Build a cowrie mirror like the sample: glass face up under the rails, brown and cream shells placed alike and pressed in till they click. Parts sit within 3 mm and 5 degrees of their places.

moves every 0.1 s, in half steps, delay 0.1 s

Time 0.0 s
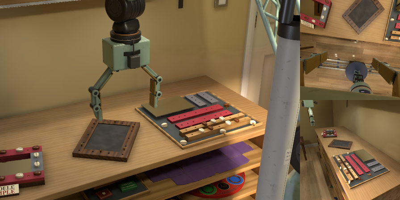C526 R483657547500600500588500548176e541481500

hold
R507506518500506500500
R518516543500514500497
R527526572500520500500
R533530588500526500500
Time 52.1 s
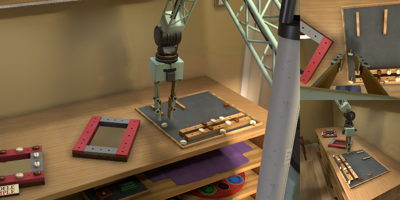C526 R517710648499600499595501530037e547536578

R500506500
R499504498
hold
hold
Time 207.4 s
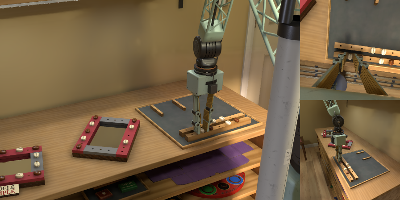C526 R554714629500600500587500550030e567525576

hold
hold
R500500500500500500494
hold
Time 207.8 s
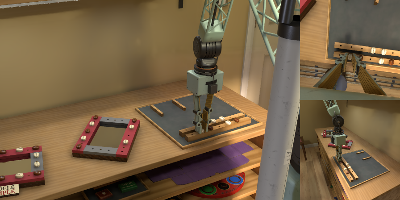C526 R554714629500600500587500550017e567525576

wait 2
R500482500
R498462501
R494448502500498500500
R484450506498494501500
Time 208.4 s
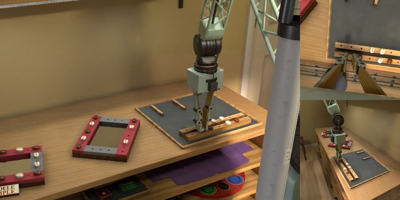C526 R554709629500600501587500550017e568520573

R451466513498484501500
R419480522500476500500
R397496530499470498500
R391500529500466500500
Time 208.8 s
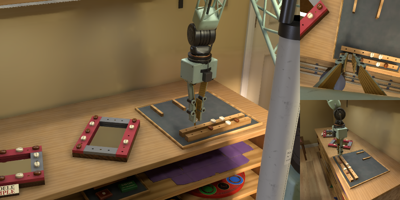C526 R542702632500600500580500561017e560520570

R388500532501466502500
R387502530503466503500
R388500532503466503500
R390502531501466504500
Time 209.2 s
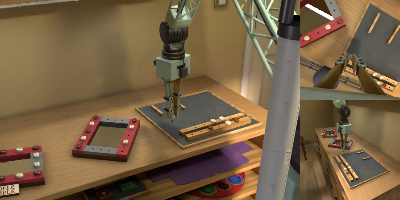C526 R518702639502600499562500578017e545527571

R390500531501466504500
R390502531501466504500
R390502531503466503500
R390502531504466505500
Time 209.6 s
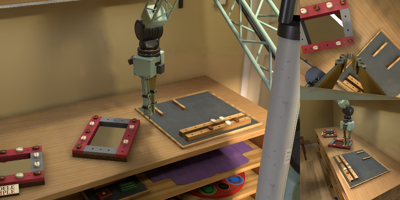C526 R495702645502600499541501591017e533536572

R392502531504468505500
R403502528503470503500
R429508521503478503500
R458514512501488504500
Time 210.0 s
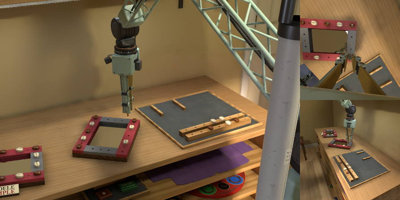C526 R473702650502600499519500598017e522547572

R484516506
R497512503501498504500
R501506502
R500504500
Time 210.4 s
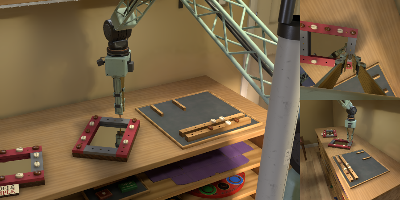C526 R470705651500600500515500599017e521548573

hold
hold
hold
hold
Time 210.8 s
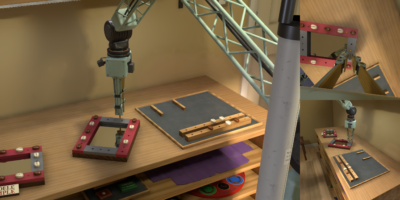C526 R470705651500600500515500599017e521549573

R503496500
R503492500500502500500
R500496500
R500504500
R500508500
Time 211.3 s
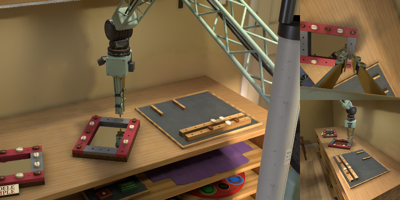C526 R470705651500600500516500599017e521548573

R500504500
R500502500
hold
hold
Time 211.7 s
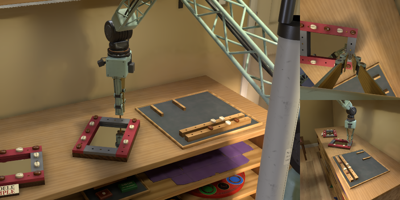C526 R470706651500600500516500599017e521549573

hold
R500494500
R500490500500498500500
R500494500
R500504500
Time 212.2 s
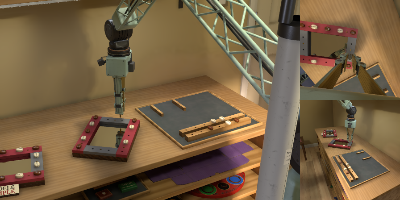C526 R470704651500600500515500599017e521548573

R500508500
R500506500
hold
hold
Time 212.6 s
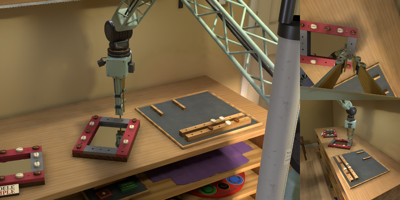C526 R470706651500600500515500599017e521549573

hold
R500494500
R500490500500502500500
R500494500
R500504500
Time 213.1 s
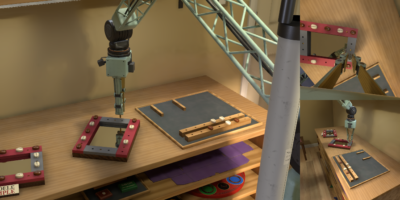C526 R470704651500600500516500599017e521548573

R500510500
hold
hold
R500500500
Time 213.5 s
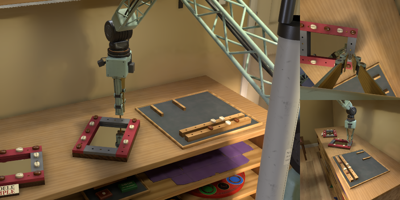C526 R470705651500600500516500599017e521549573

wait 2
R509502498
R515504496500498500500
R512512498
R503518500
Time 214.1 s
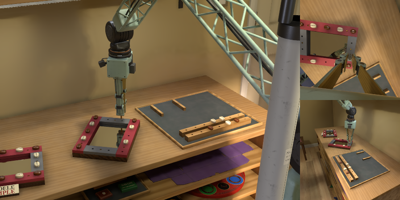C526 R472706651500600500515500599017e522548573

R498528501
R500530500
R500526500
R500520500500500500510
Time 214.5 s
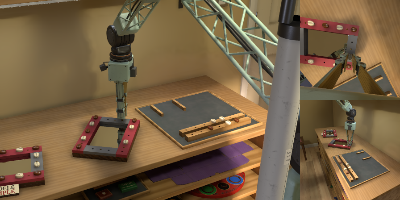C526 R472712651500600500515500599017e521552575

R500508500500500500508
R500504500
hold
hold
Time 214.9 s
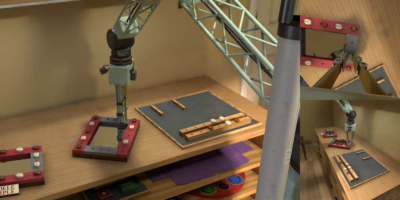C526 R472713651500600500515500599025e521553575

hold
hold
hold
R500484500
R498470501500500500475
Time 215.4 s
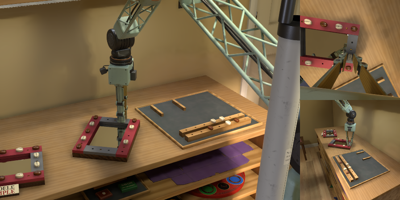C526 R472713651500600500515500599025e521552575

R500474500
hold
R500504500
hold
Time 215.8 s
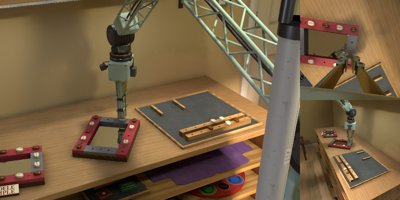C526 R472709651500600500515500599000e521550574

hold
R500504500
R500514500
R500528500
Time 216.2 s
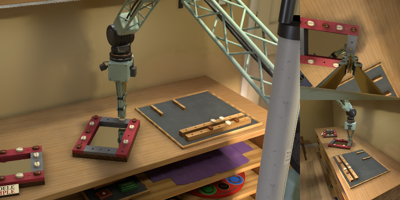C526 R472710651500600500515500599000e521551575

R500536500
R500540500
R500542500
hold
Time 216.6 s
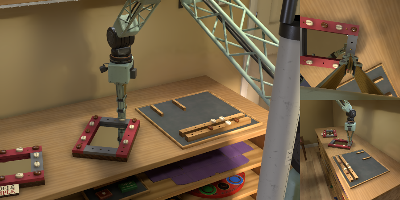C526 R472712651500600500515500599000e521552575

hold
R500518500
R504496499502502499500
R526484494500508500500
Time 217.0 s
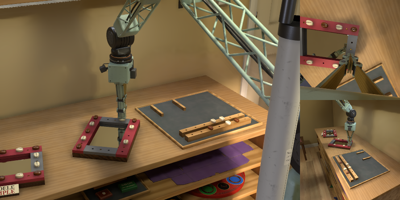C526 R472711651500600500516500599000e521551575

R553476489500514500510
R582480485500522503508
R598490482500528500510
R608498479499530498500
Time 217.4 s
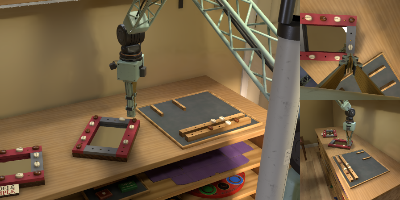C526 R488708648499600501530499595006e530541574

R607500480497530500507
R608500479497530500500
R608500479497530497504
R605498479497530497500
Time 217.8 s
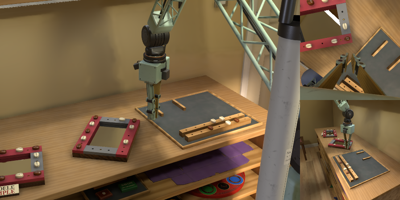C526 R510708644498600501550500586017e543533575

R607498480497530497504
R609500481497530497500
R608500479497530497503
R605500479497530497500
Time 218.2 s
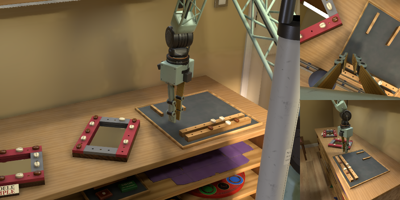C526 R533708640499600501568501573024e557527575

R604498480497530497504
R604494480497528497500
R601490483500528497500
R586492484500524497500
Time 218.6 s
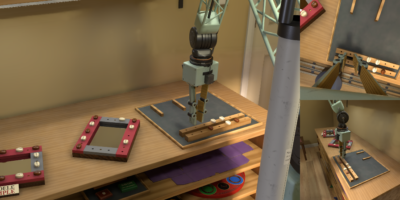C526 R555707637498600501582501557028e570522575

R566498488497518497500
R538506492497510497500
R513508497497504497503
R499506498
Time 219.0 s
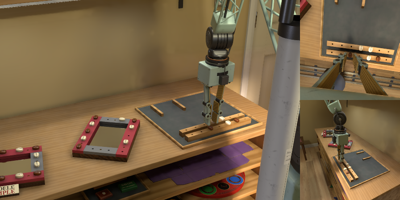C526 R564707635499600500587501549028e576521575

R497506503
hold
hold
hold
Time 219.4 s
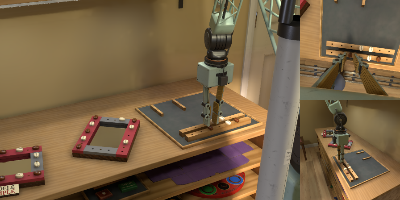C526 R564708635500600500587500549031e576522576

hold
R500512500
R501524502
R501530502500498500500
R500524500
